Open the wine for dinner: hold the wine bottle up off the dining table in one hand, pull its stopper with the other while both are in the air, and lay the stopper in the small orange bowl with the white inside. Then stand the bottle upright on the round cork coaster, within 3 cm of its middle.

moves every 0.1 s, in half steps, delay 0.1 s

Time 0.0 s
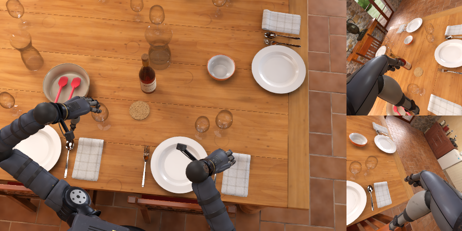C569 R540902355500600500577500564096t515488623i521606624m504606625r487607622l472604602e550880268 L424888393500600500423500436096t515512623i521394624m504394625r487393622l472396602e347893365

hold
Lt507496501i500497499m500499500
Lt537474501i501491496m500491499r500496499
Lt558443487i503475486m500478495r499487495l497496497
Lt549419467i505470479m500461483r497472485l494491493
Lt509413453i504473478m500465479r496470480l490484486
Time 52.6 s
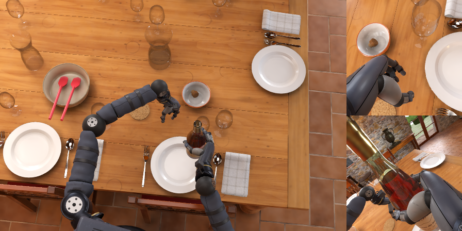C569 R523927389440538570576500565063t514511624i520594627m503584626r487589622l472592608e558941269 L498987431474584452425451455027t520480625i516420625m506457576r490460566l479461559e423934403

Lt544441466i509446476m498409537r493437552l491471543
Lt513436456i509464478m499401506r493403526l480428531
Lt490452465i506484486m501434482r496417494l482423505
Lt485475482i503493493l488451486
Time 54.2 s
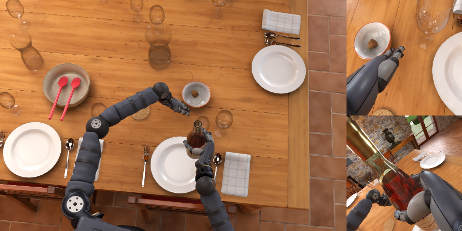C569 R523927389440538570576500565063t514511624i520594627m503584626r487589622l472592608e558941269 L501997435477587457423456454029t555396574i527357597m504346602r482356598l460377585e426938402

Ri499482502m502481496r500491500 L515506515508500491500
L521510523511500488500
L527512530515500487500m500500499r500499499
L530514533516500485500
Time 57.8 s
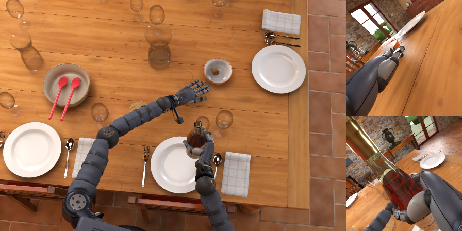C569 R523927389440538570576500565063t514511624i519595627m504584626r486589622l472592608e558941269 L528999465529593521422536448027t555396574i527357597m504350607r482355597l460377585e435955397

hold
L499494498
Re500492500 L499488498e500492500
Re499488498 L498482499e500484500
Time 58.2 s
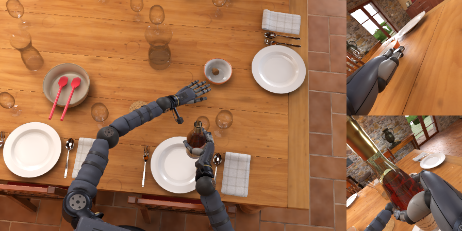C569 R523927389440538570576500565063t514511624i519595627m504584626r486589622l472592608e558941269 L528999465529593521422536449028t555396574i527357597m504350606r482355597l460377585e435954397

R499496496t507556479i501481502e501486496 L498474499e500476500
Re501486496 L499470496e500472500
Re499484496 L499464498e500466500
Ri501482502l501501500e498482494 L499460498e500464500
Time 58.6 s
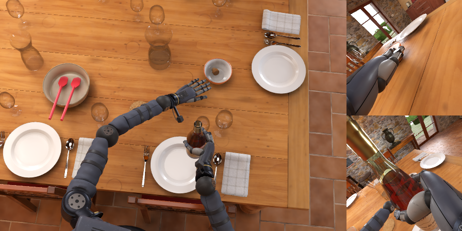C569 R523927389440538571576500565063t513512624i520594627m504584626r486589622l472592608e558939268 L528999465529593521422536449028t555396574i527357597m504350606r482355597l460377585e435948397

Re498482494 L499458498e498462501
Rl500499500e498482494 L497460497e498462501
Re498480494 L498460499e500462500
Rl500498501e498480494 L498462499e500464500
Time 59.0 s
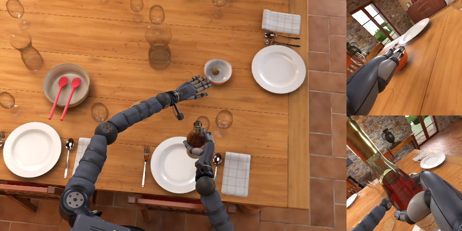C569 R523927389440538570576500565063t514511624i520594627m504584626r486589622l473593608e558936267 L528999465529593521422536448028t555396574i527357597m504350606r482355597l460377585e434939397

R499494496l500501500e496482495 L499466498e501468498
R499492496e497484497 L499470498e501472498
Rl500498501e499486498 L499478496e500480500
L499486496e498488499
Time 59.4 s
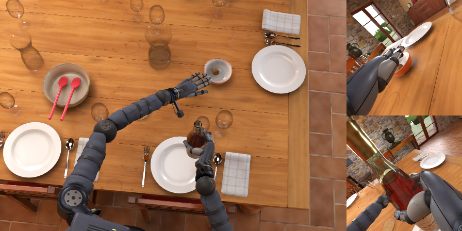C569 R523927389440538570576500565063t514511624i520594627m504584626r486589622l473593608e557933266 L528994465529593522422536448028t555396574i527357597m504350606r482355597l460377585e435933397

hold
hold
L498496499
hold
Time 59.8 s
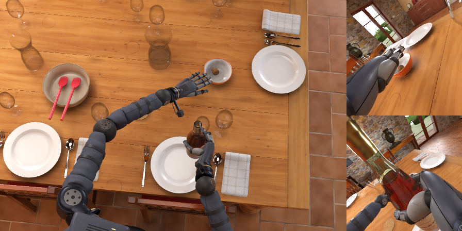C569 R523927389440538570576500565063t514511624i520594627m504584626r486589622l473592608e557933266 L528993465529593521422536448028t555396574i527357597m504350606r482355597l460377585e434933397

hold
L499496498
Lt509506503i498504504m500504503r500501501
Rt508556479l499499501 Lt523530518i494514514m499539519r501521516l501506506
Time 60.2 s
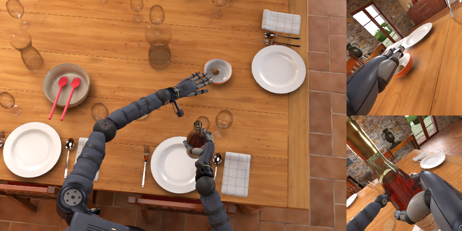C569 R523927389440538570576500565063t514511624i520594627m504584626r486589622l473592608e557933266 L528993465529593521422536449028t555396575i527357597m504350607r482355597l460377585e434933397

Lt516560537i490527522m500586506r503566521l506538519
Lt484583545i491532521m502594468r506596489l515574503
Rr501490499l499501500 Lt445586532m503560448r506577453l517572471
Lt447559513i498512505r503536453l506543460
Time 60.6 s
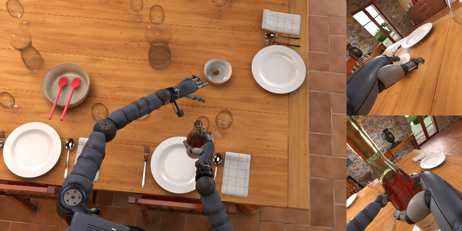C569 R523927389440538570576500565063t514511624i520594627m504584626r486589622l472592608e557933266 L528993465529593521422536448034t564467618i516387621m505448600r488443606l473437600e435933397

Rr500491500l499500500 Lt467532499l506510471
Rr500494500l501497501 Lm500501496r501501493l503500489
Rm500482496l501499500 Lt493504498r500500495
Rm500482497r501491500l501502499 Ll501499498
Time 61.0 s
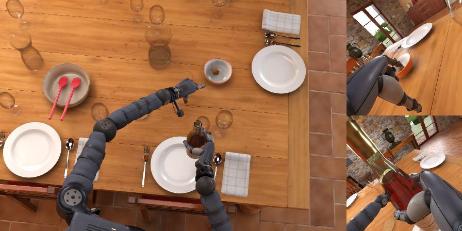C569 R523927389440538570576500565063t514512624i520594627m504584626r487589622l472592608e557933266 L528993465529593521422536449071t520512623i515394623m506456575r490460569l478461561e435933397

Lt496500500
Rl500499500 Lt499496501i500504501l501500499
L497482488497498497500t500483502i500517502
L495464476490498495500i500518501
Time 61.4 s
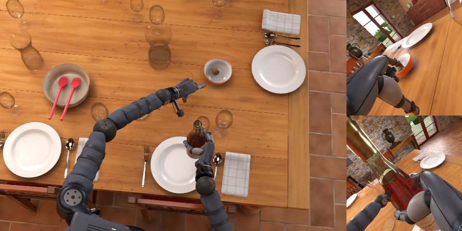C569 R523927389440538570576500565063t514512624i520594627m503584626r487589622l473593608e557933266 L528993465529593521422536448070t515512623i515395624m506457574r490460566l478461560e435933397

Rr500490500l500502500 L490440463485498492500t500487500i500514500
L488424449480496489500t500490500
Rr500491500l500499501 L486416444476496488500t500495500i500507501
L487414441473496487500t500494500
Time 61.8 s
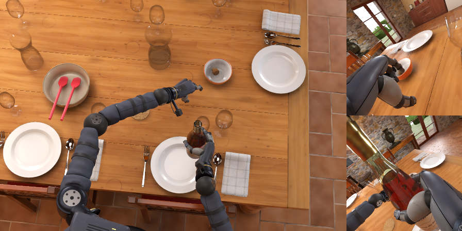C569 R523927389440538570576500565063t514512624i520594627m503584626r486589622l472594608e557933266 L527979456535593511426535442040t515491625i515415625m506457574r490460566l479461559e421923402

L488414443473496487500t500498500i500503500e446464507
L488414443475496486500t500481497i501518497m500500498r500500499l500500499e456466506
L488416443475496486500t500498500i500501500m500499500r500500501l500500501e459472503
L488414443475496486500m500500501r500500501l500500501
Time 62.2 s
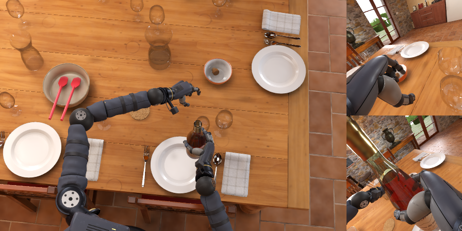C569 R523927389440538570576500565063t514512624i520594627m503584626r486589622l472592608e557933266 L525961443545589495432530433022t515480624i516428624m506457573r490460565l479461559e410916403

L488416443476498488500i499491501m500500501
L488416443476498488500
L488416443476496488500
L487414446476496488500
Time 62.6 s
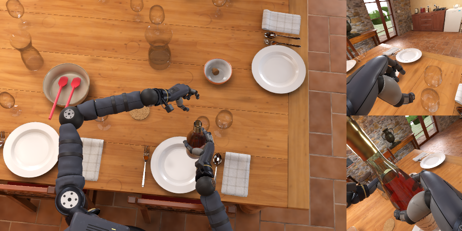C569 R523927389440538570576500565063t514512624i520594627m503584626r486589622l472592608e557933266 L523942431553582480437523426033t515486625i515420626m506456574r490460566l478461560e402912403

L485414448478498488500
L485416446478498488500e474478495
L485416446478496488500e480474495
L485414446478496488500
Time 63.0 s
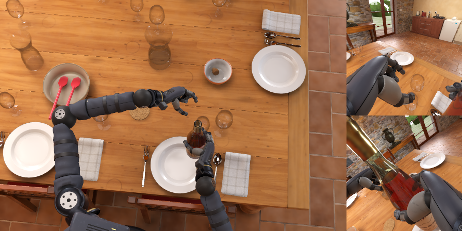C569 R523927389440538570576500565063t514512624i520594627m503584626r486589622l472592608e557933266 L520923419562572468441516421033t515486625i515420626m506456574r490460566l478461560e396907402

Rm501481496l499499501 L487416446478498488500
L487414448478498488500
L485416448478498490500
Rr501491500l499502499 L485416446478496490500
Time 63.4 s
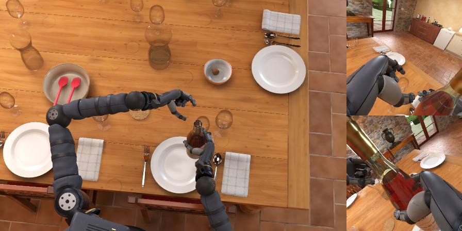C569 R523927389440538570576500565063t514512624i520594627m503584626r486589622l472592608e557933266 L517904407569560459444507417033t515486625i515420625m506456574r490460566l478461560e394904401

L489426447480496489500
Rl501500500 L495438452483498490500
L501456460488500493500e506486500
L508474469492500494500e508484500
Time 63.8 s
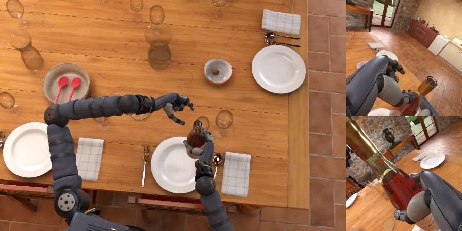C569 R523927389440538570576500565063t514512624i520594627m503584626r487589622l472593608e557933266 L516889397574548453446499416033t515486625i515420625m506456574r490460566l478461560e394901401

L507486479495500497500
L501494489498500499500
Rl500501500
hold
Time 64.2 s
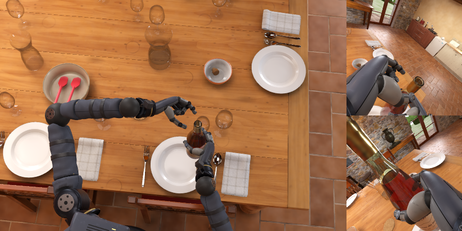C569 R523927389440538570576500565063t514512624i520594627m503584626r487589622l472593608e557933266 L517886393575545451447497415033t515486625i515420626m506456574r490460566l478461560e395900401

Ri500482502l500498501
hold
L499498496
hold
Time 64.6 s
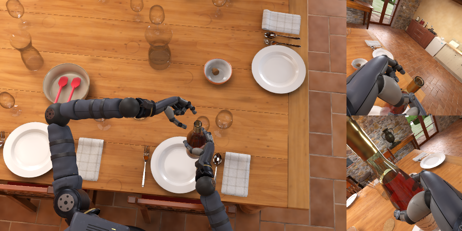C569 R523927389440538570576500565063t514512624i520594627m503584626r487589622l472592608e557933266 L517886393575545451447498416033t515486625i515420625m506456574r490460566l478461560e395900401

hold
L505504488502500499500
L515510481
L526516476501500498500
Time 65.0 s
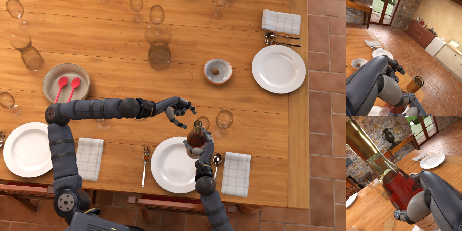C569 R523927389440538570576500565063t514512624i520594627m503584626r487589622l472592608e557933266 L518887392575545452447498416033t515486625i515420625m506456574r490460566l478461560e396900401

R499494496 L534520472
L532518474
L525514478
L518510482
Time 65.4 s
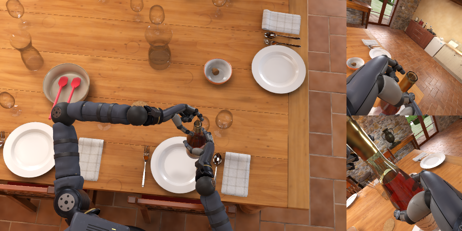C569 R523927389440538571576500565063t514512624i520594627m503584626r487589622l472592608e557933266 L526891387575545452446499416033t515486625i515420625m506456574r490460566l478461560e402900402

L513506488
Rl499498501 L506502492
hold
Rl499499500 Lm500500501
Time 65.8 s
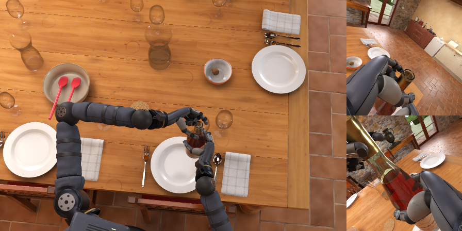C569 R523927389440537571576500565063t514512624i519594627m503584626r487589622l472592608e557933266 L528893385575545452447499415033t515486625i515420626m506457574r490460566l478461560e404900402

hold
Rl499502499 Lt499495500i500504500
Li500505500
Lt500495500i500505500
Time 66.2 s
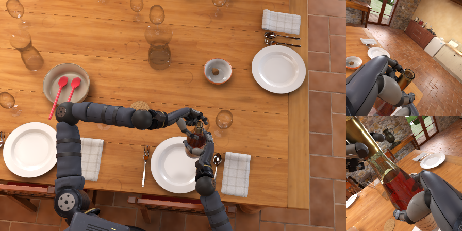C569 R523927389440537571576500565063t515511624i519594627m503584626r487589622l471591608e557933266 L528893385575545452447499415030t515484625i515422626m506457574r490460566l478461560e404900402

Lt500496500i500505500
Lt500496500i500506500
Lt500496500i500506500
Lt500495500i500506500
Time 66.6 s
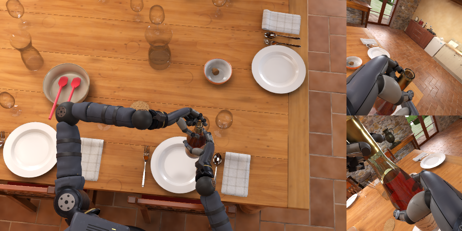C569 R523927389440537571576500565063t515511624i519594627m503584626r487589622l471592608e557933266 L528893385575545452447499415021t515479625i515428626m506457574r490460566l478461560e404900402

Lt500495500i500506500
Lt500495500i500506500
Lt500495500i500506500
Lt500495500i500506500
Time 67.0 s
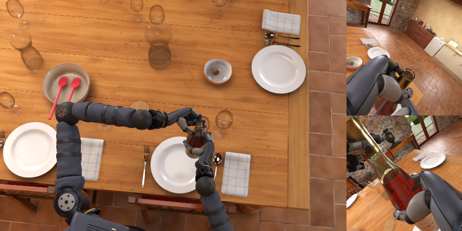C569 R523927389440537571576500565063t515511624i519594627m503584626r487589622l471592608e557933266 L528893385575545452447499415012t515473625i515435626m506457574r490460566l478461560e404900402

Lt500495500
Lt500494500i500501500
Rt505556479i502481502l500501500 Lt501489497i502513496m500500499r500500499l501500499
Lt504468485i507534483m500500497r500500497l501500497
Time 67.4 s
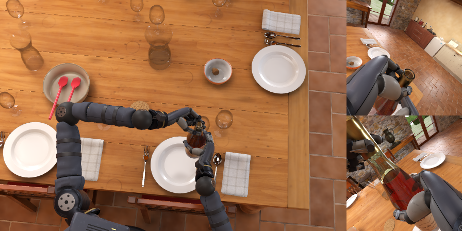C569 R523927389440537571576500565063t515511624i519594627m503584626r487589622l471592608e557933266 L528893385575545452447499415007t515469625i515437626m506456574r490460566l478461560e404900402

Lt507452470i512548466
Rl500499500 Lt508449464i512548462m500500497r500500497l501500497
Lt506454470i510541470m500500497r500500497l501500497
Rt508556479l500501500 L498496499t506453467i510543467m500499498r500500497
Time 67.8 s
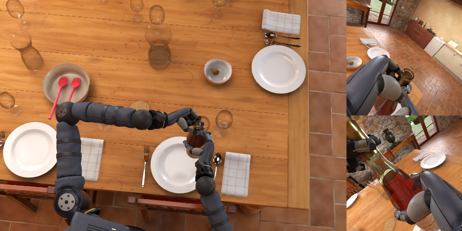C569 R523927389440537570576500565062t513512624i521594627m503584626r487589622l471593608e557933266 L528893385575544451446499416000t517464623i517445623m506455568r490460563l479461557e404900402

Lt505455468m500500499r500500497l500500498
Ri500482502l501499500 Lt505456469i510543467r500499497l500500498
Lm500502500l500499498
hold
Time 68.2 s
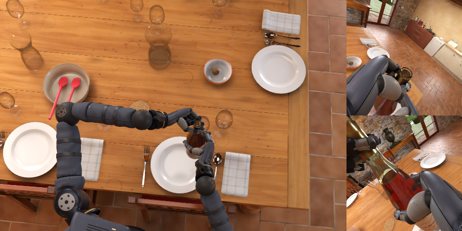C569 R523927389440538570576500565063t514512624i521594627m503584626r487589622l472592608e557932266 L528893385575544451446499416000t517462622i517445623m506452564r490460559l479461554e404901402

Lr500499498l500499498
hold
L496494499
Lr500499499l500499499
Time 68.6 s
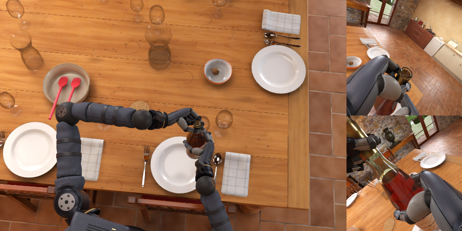C569 R523927389440538570576500565063t514512624i521595627m503584626r487589622l472592608e557932266 L528893385575544451446499416000t517461622i517445623m506452564r490459557l478460552e404901402

hold
L498494499
Lr499499499l500499500
hold
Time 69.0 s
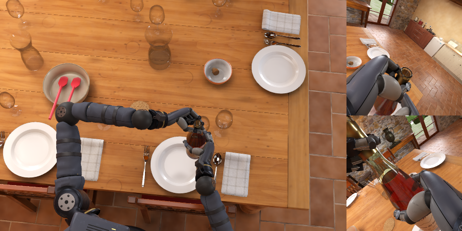C569 R523927389440538570576500565063t515512624i521595627m503584626r487589622l472592608e557932266 L528893385575544451446499416000t517461622i517445623m506452564r490458556l478459551e404901402

Rt502531495i500491502m501491499r500496500
Rt499500500i500499500m500499500r500500501
Rt500499500i500501500m500501500r500502500l500502500
Rt500499500i500501500m500503500r500503500
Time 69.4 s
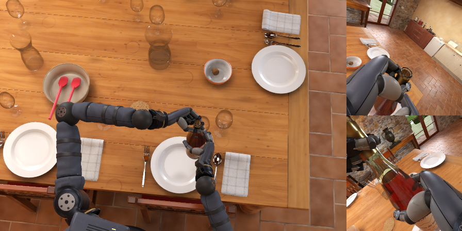C569 R523927389440538570576500565067t514508624i521596626m503585626r487589623l472592608e557932266 L528893385575544451446499416000t517461622i517446623m506452564r490457556l478458551e404901402

Rt501499500i500503500m500504500r500504500l500502499
Rt501492499i500504499m500510499r500508500l500505498
Rt501480499i500505499m500516499r501512499l500510495
Rt501478497i500505498m501517499r501512499l500510495
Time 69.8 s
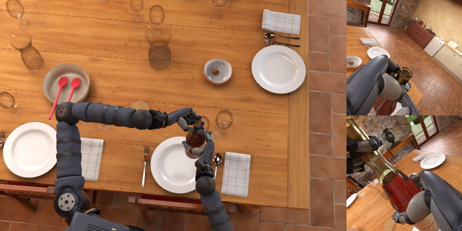C569 R523926389440538570576500565076t514505624i521601626m503590626r487594623l472595607e557932266 L528893386575544452447499415000t517461622i517445623m506452563r490457556l478458551e404901402

Rt501488499
Rt500498500l499503498
Rt500502501i500504499m500501500
Rt500502501
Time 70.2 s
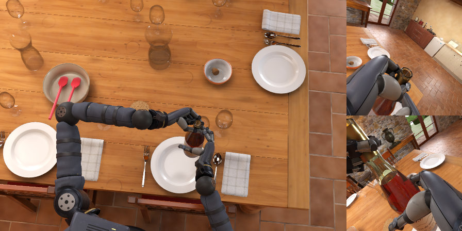C569 R523926389440538570576500565096t515486622i521602625m504607625r488606622l472603603e557932266 L528893386576544452447499415000t517461622i517446623m506452563r490457556l478458551e404901402

R504494491
R516486477
R528478461
R539470447i500501500
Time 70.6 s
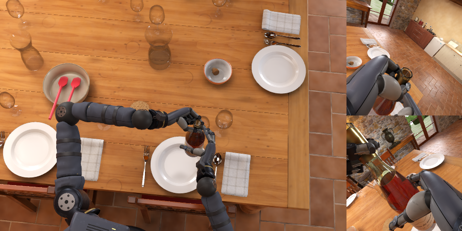C569 R525925386440538570576500565096t515487623i521605624m504607625r488606622l473602604e560931261 L528893386576544452447499415000t517461622i517446623m506452563r490457556l478458551e404901402

R546466441 L494494500
R547466439 L487494506502498501500
R542468444 L479496514502494501500
R536474452 L473496522500492500500
